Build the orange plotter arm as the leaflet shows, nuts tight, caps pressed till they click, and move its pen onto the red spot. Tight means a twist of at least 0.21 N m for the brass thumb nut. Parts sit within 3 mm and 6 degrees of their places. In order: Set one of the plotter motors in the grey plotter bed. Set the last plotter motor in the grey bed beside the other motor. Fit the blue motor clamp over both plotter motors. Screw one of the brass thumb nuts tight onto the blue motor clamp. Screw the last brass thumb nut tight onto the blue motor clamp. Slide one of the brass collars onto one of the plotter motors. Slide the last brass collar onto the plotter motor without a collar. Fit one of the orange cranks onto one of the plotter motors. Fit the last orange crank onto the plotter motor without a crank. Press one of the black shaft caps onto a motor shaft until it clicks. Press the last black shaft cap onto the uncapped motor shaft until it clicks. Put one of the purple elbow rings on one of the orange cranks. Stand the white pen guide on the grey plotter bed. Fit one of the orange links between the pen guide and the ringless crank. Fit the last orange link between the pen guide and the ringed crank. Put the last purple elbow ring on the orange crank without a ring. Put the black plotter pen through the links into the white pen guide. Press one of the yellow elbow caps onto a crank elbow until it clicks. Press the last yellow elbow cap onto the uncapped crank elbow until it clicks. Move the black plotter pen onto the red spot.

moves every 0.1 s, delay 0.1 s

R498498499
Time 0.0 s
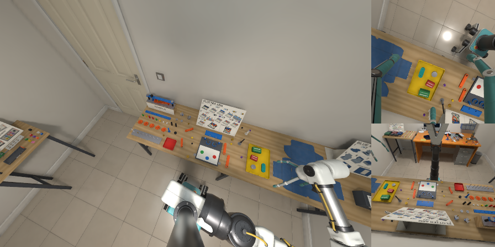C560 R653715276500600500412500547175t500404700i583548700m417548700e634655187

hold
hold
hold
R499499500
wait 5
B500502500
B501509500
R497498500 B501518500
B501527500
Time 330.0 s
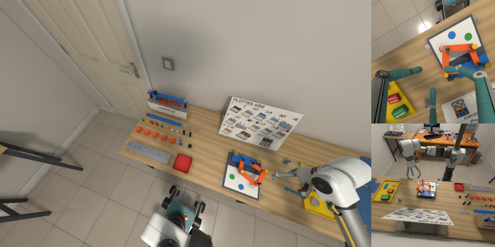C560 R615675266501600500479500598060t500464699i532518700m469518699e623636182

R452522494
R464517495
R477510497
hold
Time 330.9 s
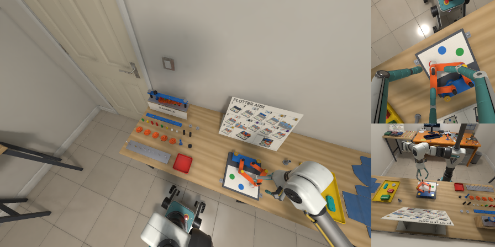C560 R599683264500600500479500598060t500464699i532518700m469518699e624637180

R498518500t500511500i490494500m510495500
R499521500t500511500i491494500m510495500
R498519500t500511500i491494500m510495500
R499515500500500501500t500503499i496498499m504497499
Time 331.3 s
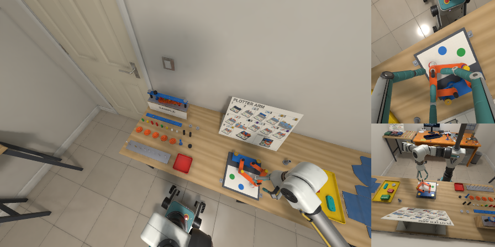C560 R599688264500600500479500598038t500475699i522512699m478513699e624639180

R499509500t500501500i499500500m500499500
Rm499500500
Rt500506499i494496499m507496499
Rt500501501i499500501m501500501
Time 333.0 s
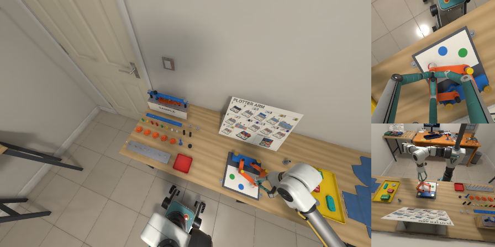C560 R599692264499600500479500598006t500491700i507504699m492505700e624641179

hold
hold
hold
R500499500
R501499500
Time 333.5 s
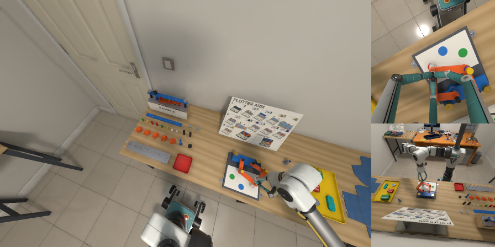C560 R599692264499600500479500598005t500491699i507504699m492505700e624641179

R502499500
hold
R500498500
hold
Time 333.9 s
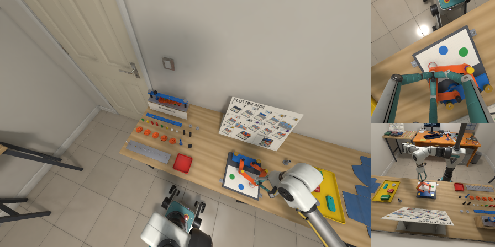C560 R600692264499600500479500598005t500491699i507504699m492505700e624641179

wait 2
Rt500505499i494497498m506496498
Rt500499500i500500501m500500501
Ri501500500m499500500
Rt500498500i501501500m499501500
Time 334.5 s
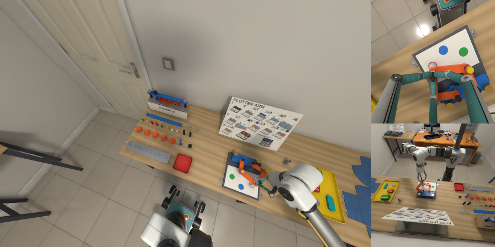C560 R600692265499600500479500598008t500490700i508505700m491506700e624641179

Rt500498500i502501499m498501499
Rt500498499i502501499m498501499
Rt500494500i506503500m495503500
hold
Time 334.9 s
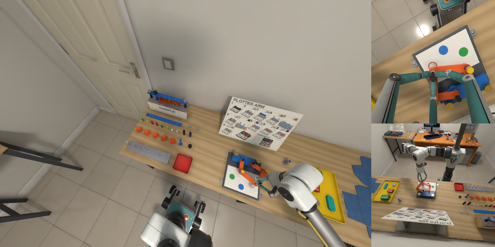C560 R600692265499600500479500598013t500487699i510506699m489507699e624641179

hold
Ri502501500
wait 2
R503488500t500495500i504502500m495502500
R509476501500501499500t500489500i509505500m490505500
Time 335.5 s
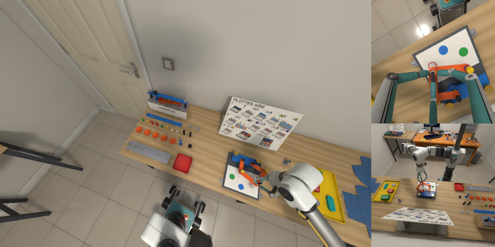C560 R600692265499600500479500598023t500483699i515509700m485509700e624641179

R523464502500502499500t500485500i513507500m487507500
R537460503500504499500t500486500i512507500m488507500
R554461505500505500500e498491505
R565467506500506499500e499492505
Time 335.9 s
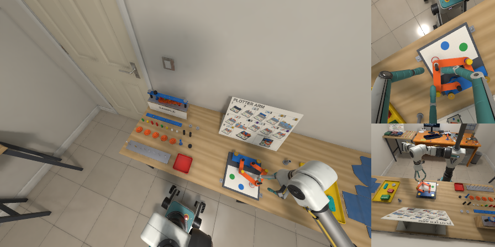C560 R606683265500600500480500598053t500467700i528516700m472516700e624639180

R567474506500506499500
R563480505500506499500
R551485503500505499500
R538489503500504498500
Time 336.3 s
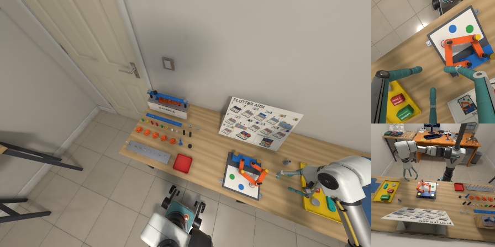C560 R630674268499600500488500599060t500463700i531518700m469518700e624636183

R522493501
hold
R503497500
R500498500
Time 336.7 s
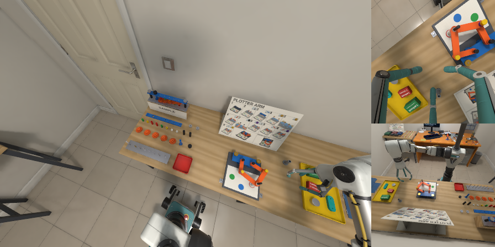C560 R637672268500600500490500600060t500463700i531518700m469518700e624636185

hold
hold
hold
hold
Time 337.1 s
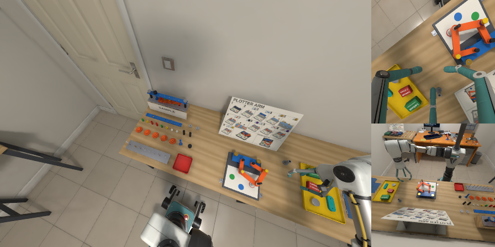C560 R638672268501600500490500600060t500463700i531518700m469518700e624636185

hold
hold
hold
hold
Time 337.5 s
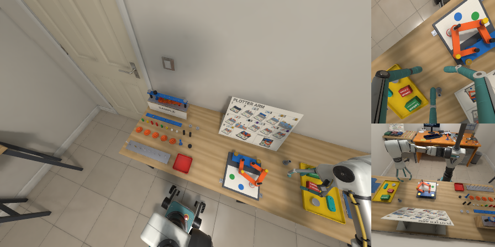C560 R638672268501600500490500600060t500463700i531518700m469518700e624636185

done
